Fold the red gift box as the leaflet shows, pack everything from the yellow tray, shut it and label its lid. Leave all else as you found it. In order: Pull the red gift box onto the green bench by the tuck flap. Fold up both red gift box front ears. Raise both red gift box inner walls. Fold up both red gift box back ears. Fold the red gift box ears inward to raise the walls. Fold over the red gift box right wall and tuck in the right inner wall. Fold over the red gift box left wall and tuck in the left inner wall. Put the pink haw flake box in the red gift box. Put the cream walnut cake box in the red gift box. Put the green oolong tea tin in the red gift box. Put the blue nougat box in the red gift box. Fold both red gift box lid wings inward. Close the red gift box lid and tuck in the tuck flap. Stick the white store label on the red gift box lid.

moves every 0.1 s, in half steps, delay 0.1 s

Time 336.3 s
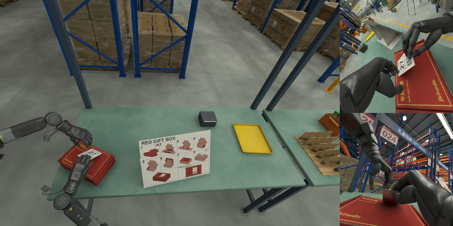C545 R397713368494541591537416540000t515540624i521550625m503554626r488558621l472553609e457725273 L391714388500600500401500511036t515479624i521428625m504428625r488427622l472425609e313656339

R490536477t502508497 L568532471500516500500
R492528481 L548534479502512500500
R495516486 L525536488500510500500
R497504494t501507498i499493497m500499499 L510530495500508500500
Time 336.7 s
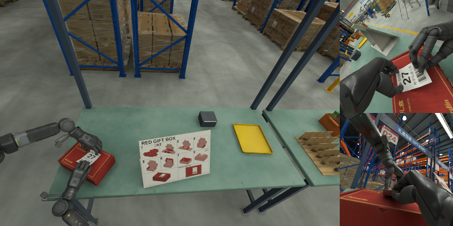C545 R395720364494541591537416540000t515540624i521550625m503554625r488558621l472553609e456727269 L403722384500600500402500522036t515479624i521428625m504428625r488427622l472425609e324661340

Rt500502499i500498499m500499500 L502518498
Rt500499500i500501500m500501500r500501500l500501500
Rt500499500i500502500m500501500r500502500l500502500
Rt500498500i500502500m500502500r500503500l500503500
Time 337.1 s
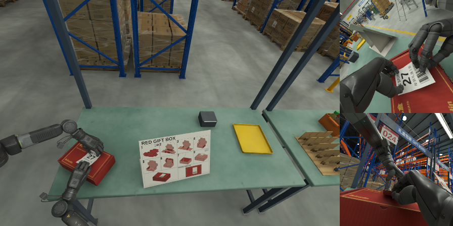C545 R395720364495541591537416540000t515539624i521551625m503554626r488558621l472553609e456727269 L404724383500600500403500524036t515479624i521429625m504428625r488427622l472425609e327663340

Rt500498500i500503500m500503500r500503500l500503500
Rt501494500i500507500m500506500r500506500l500507500 Li500498501
Rt501493500i500508500r500504501l500507500 Lt499499500
Rt501492501r500501501l500506500 L498510498
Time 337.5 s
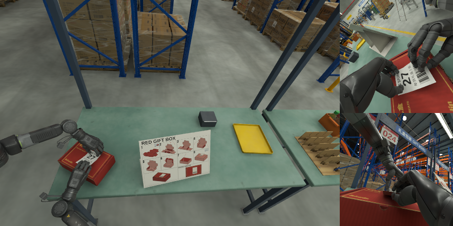C545 R395720364495541591537416540008t514535624i521556625m503559626r488563621l473559609e456727269 L404724383500600500403500524036t515480624i521429625m504428625r488427622l472425609e327663340

Rr500498500 Li500497501
Rt502493501i500504501m501503500r499500500l500504500 Lt499498501
R504490502t502491500i500506501m501506500r500503500l500506500
R507480505t502494500i500504500m500503500r500502500l500503500 Lt499498500
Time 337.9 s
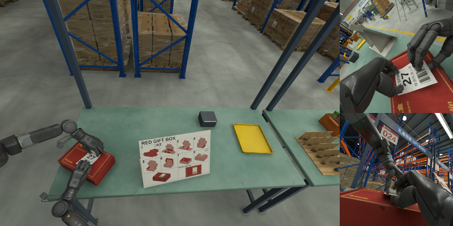C545 R395720364495541591537416540020t514527625i521562626m504562626r487563621l473565609e456727269 L404724383500600500403500524036t515479625i521429626m504428625r488427622l472425609e327663340

R507478505t503491499i500507500m500506500r500506500l500507500 Li500497500
R506484503t502495500i500503500m500503500r500503500l500503500 Li500497500
R504490500t502491499i500508500m500508500r500508500l500508500
R502492498t502492499i500506500r500506500 Li500497501
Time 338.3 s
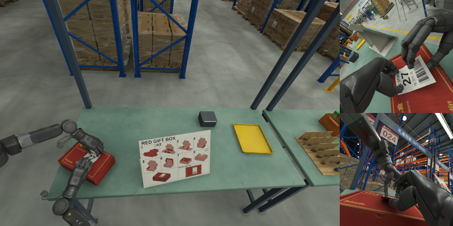C545 R396717365495541591537416540035t515518624i521568626m504568626r487569622l473571609e457727270 L404724383500600500403500524035t515479625i521428625m504428625r488427622l472425609e327663340

R499494494m500505500r500505500 Lm500500501
R497494490e502500502
R495496486t502501500e502500500 Li500496500
R497498490t499506501
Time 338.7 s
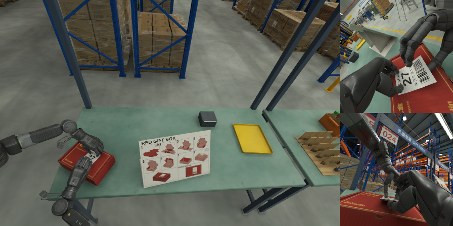C545 R396716364494541591537416540048t517511623i521574626m504574626r487575622l473576609e457727270 L404724383500600500403500524035t515478625i521429626m504428625r488427622l472425609e327663340

R497500494t498507501
R500500496
Lm500499500
hold
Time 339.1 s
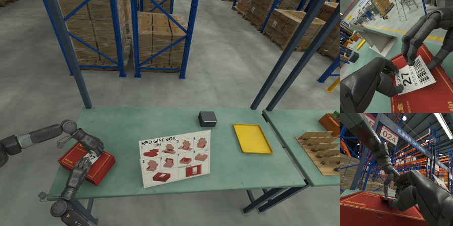C545 R395716363495541591537416540041t515518624i521574626m504574626r487575622l473576609e457727269 L404724383500600500403500524037t515479625i521426625m504428625r488427622l472425609e327663340

Rt500501500 L498508498500500500500t499499499i499500500
Li500501500m500499501
hold
R497498492 L495508490t500499500i500499500
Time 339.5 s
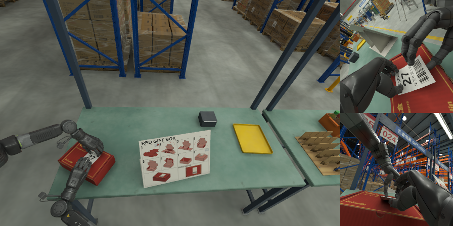C545 R395716363495541591537416540040t515519624i521574626m504574626r487575622l473576609e457727269 L404724383501600500403501524036t515478624i521426625m504428625r488427622l472425609e327663340

R492498479 L488508475t501495500i500502500m500500501
R503484466 L480508458t502491499i500505500m500501500
R530458457 L475508448e445490495
R562448454 L473506446t501497500e447486495
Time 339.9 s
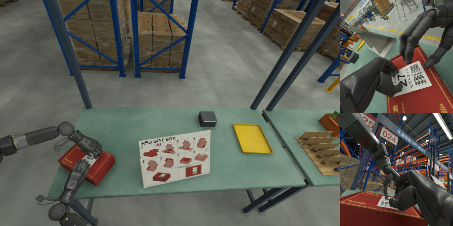C545 R396714358494541591537416540040t515519624i521574626m504574626r487575622l473576609e457728267 L402724379501600500403501524028t515472623i521429625m504430625r488427622l472425609e321663340

R586458451e583484464 L475508446t500502501
R600468450t500495500i500506500m500505500r500506500l500505500e596474454 L477506448t499509501i501497500m500498500
R604470450t500489500i500511500m500511500r500511500l500511501e599466446 L477504450i501495501m500497501
R602472450t500487500i500513500m500513500r500513500l500511501e597458440 L478484464t500508501
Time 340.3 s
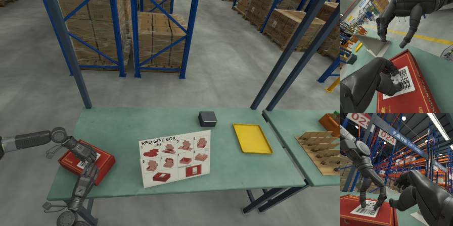C545 R414706349494541591537416540046t515517624i521577626m504577626r487578622l473579609e473725260 L397724369501600501403501524030t514474624i521430625m504429625r488427622l472425609e311660338

R600472450e596448438 L480450484t501506501m500498501
R576476460l500503499 L472422505t501502501
R538488480 L456420518t500499500i500501500m500501500
R508496495 L438432526t500503500i500496500m500496500r500495500l500495500
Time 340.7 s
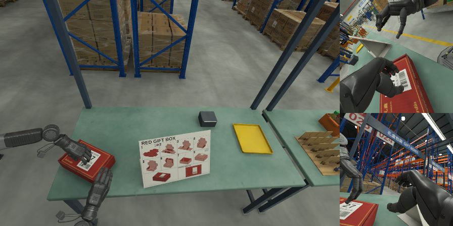C545 R432701340494541591537416540068t515506624i521588626m504588626r487589622l473588610e492715248 L392714367500600500403500524039t515481625i521426626m504427626r488427622l472425609e305655337

L429440531t500510500i500490500m500490500r500489500l500491500
L427444531t500514500i500486500m500485500r500486500l500486500e464476485
L429444531r500489500l500490500e468474485
R502498498 L444454524
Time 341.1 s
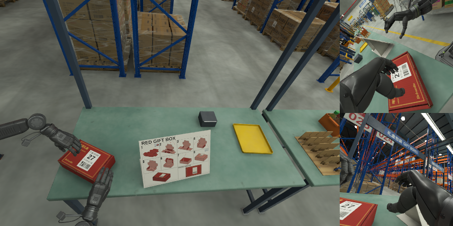C545 R431701340494541591537416540068t515505624i521588626m504588626r487589622l473588610e493715247 L378702373500600500403500524061t515491625i522415626m504415626r488415622l472412609e297651334

L471474511
hold
hold
hold
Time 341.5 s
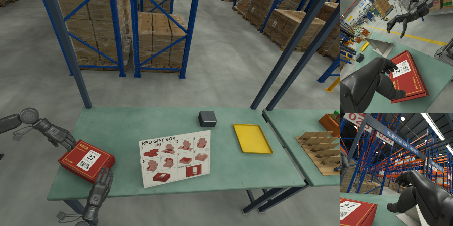C545 R432701340495541591537416540068t515505624i521588626m504588626r487589622l473588610e493714247 L372698375500600500403500524067t515494625i522412626m504412626r488411622l472410609e294648332

hold
hold
hold
hold
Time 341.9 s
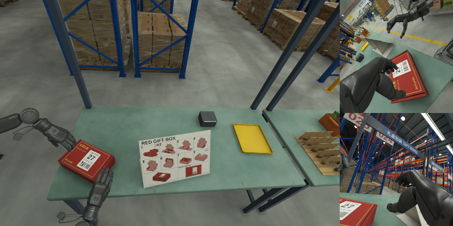C545 R432701340494541591537416540068t515505624i521588626m504588626r487589622l473588610e493714247 L373698375500600500403500524067t515494625i522412626m504412626r488411622l472410609e294648332

hold
hold
hold
hold
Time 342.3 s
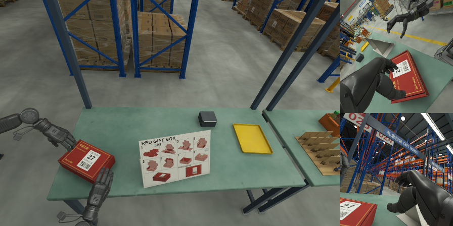C545 R432701340494541591537416540068t515505624i521588626m504588626r487589622l473588610e493714247 L373698375500600500403500524067t515494625i522412626m504412626r488411622l472410609e294648332

done
